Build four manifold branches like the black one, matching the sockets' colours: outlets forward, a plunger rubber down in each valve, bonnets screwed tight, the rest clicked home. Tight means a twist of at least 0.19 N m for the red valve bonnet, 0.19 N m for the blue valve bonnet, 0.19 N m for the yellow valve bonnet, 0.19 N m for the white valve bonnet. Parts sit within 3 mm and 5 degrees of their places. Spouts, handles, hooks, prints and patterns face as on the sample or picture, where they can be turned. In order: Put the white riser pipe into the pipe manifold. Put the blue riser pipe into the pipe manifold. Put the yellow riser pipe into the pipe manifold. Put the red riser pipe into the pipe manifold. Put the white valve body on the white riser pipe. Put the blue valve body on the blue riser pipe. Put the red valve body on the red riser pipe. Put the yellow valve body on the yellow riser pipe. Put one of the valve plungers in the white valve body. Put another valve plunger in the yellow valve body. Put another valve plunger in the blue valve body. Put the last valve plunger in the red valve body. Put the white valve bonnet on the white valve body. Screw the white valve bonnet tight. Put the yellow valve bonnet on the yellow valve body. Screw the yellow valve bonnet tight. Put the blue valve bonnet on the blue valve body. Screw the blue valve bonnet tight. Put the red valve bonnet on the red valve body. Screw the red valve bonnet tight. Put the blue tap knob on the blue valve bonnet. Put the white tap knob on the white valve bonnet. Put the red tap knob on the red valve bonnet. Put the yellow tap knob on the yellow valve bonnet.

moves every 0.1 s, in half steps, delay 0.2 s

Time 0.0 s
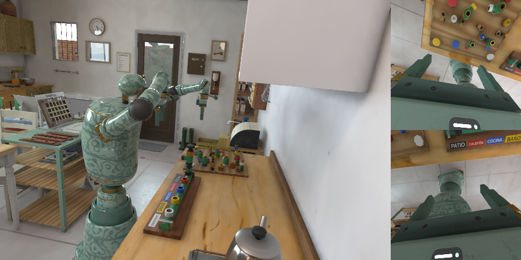C515 R457579560500600500495500400110e447549493 L517588652500600500495500400110e463553696

hold
R498498501
R498496501
R497492499e496490500 Le499498503
R497488499e493484499 L498500501
R498484501e491480499
R498482501e492480501 Le499494503
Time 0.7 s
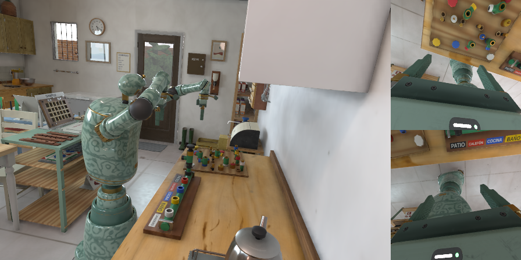C515 R457577560499600500495500400110e446547493 L517588652500600500495500400110e463553696

R500478500e492476501 Le499490503
R500474500e491472499 Le499490503
R497472499e489470500 Le499490503
R497470499e489468500 Le499488503
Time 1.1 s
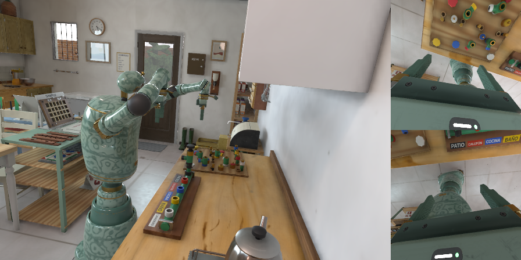C515 R457573560499600500495500400110e444542493 L517588652500600500495500400110e463551697

R498468501e489464500 Le499486503
R498464501e490462502 L499500498e499486503
R498462501e490460502 Le499486503
R500462500e487458501 Le497484503
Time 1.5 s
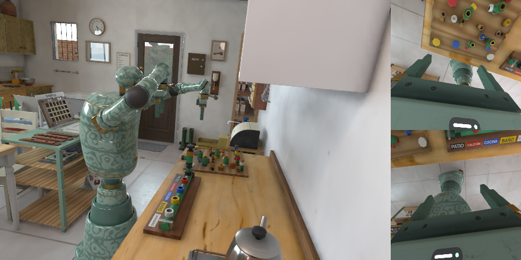C515 R456566560499600500495500400110e441534493 L517588652500600500495500400110e463548697

R500460500e487458501 Le497482503
R499456498e488458503 Le497484503
R497456499e488456503 Le498484501
R498454501e488454503 Le498484501
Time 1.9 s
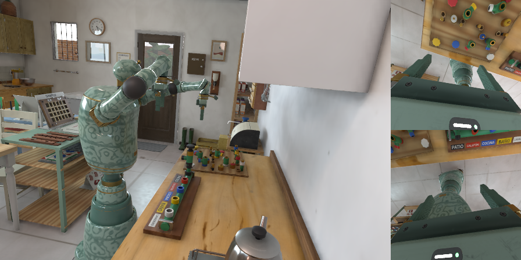C515 R456557560499600500495500400110e439525494 L517588652500600500495500400110e462544698

R500454500e491454504 Le496482502
R500456500e490454502 Le496482502
R500458500e492456501 Le498482501
R500456500e492456501 Le498480501
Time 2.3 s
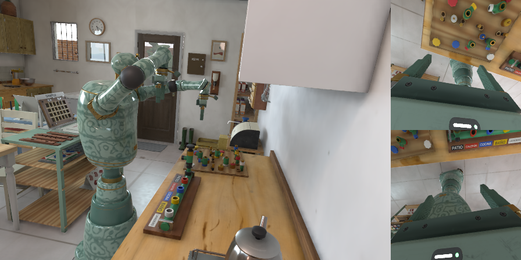C515 R456547560499600500495500400110e436514495 L517588652500600500495500400110e462540698

R500458500e492456501 Le497480499
R498460501e492458501 Le497482499
R498462501e494460500 L500498500e497482499
R500462500e494460500 Le497482499
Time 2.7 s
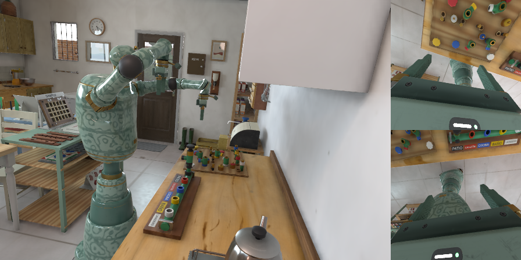C515 R457538560499600500495500400110e435505495 L517588652500600500495500400110e461536698

R500460500e494460500 Le497482499
R497462499e494460500 Le497482499
R499464498e496462500 Le497482499
R500466500e497464499 Le497482499
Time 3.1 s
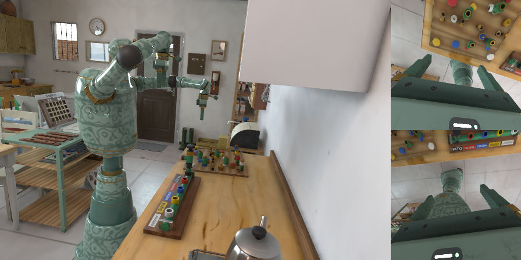C515 R457529560499600500495500400110e433496495 L517588652500600500495500400110e461532697

R500470500e498464501 Le499482498
R498472501e497468499 Le499482498
R498474501e497472499 Le499486498
R500478500e498476501 Le499490498
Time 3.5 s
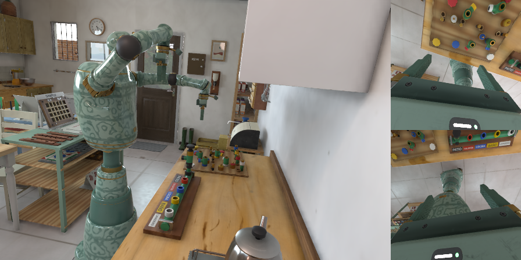C515 R457522560499600500495500400110e433488495 L517588652500600500495500400110e460528697

R500480500e498480501 L500496500e499490498
R500484500e498484501 Le500492500
R497488499e498488501
R497490499e498490501
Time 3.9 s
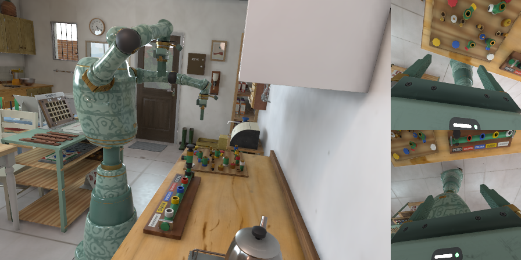C515 R457518560499600500495500400110e432483495 L517588652500600500495500400110e460526696

L498496501
hold
hold
L500498500
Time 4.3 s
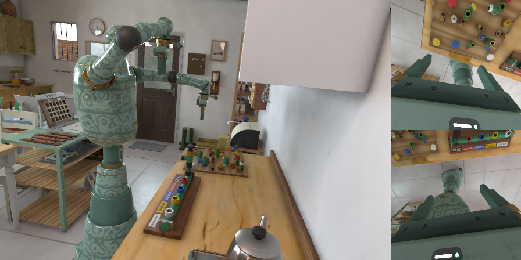C515 R457516560499600500495500400110e432482495 L517588652500600500495500400110e460525696

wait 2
B500500497
B502498487
B504496474
B506494461
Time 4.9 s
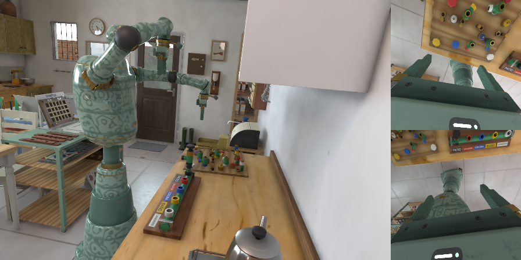C515 R456516559499600500494500400110e431482494 L517588651500600500494500400110e462525695

B508492449
B509491440
B509490433
R498498501 B510489429
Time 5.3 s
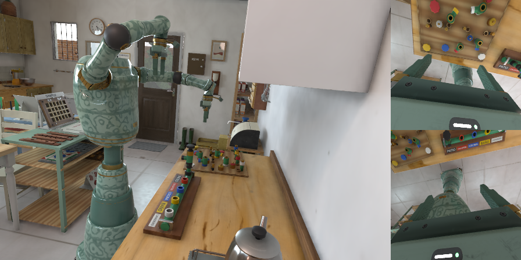C515 R453516546499600500481500402110e417482484 L526588629500600500481500402110e478525678

B511489427
B510489428
B509490432
B509491439
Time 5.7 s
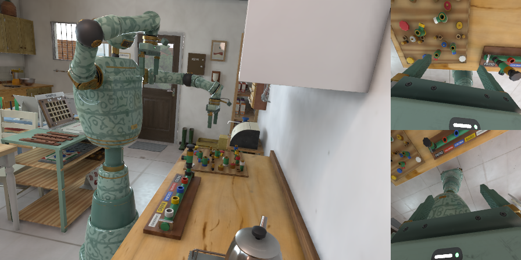C515 R444516527500600500460500408110e395482474 L532588592500600500460500408110e497525649

B508492449
B506494460
B504496472
B502498485
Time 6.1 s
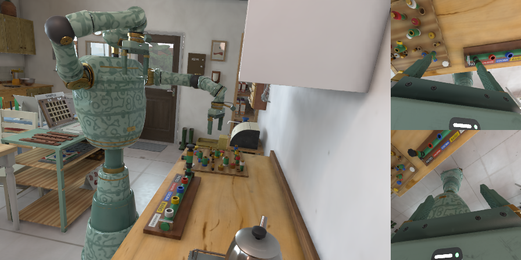C515 R433516512500600501445500417110e377482470 L531588561500600501445501417110e506525626

B501499492
B503500487
B506499474
B508499460
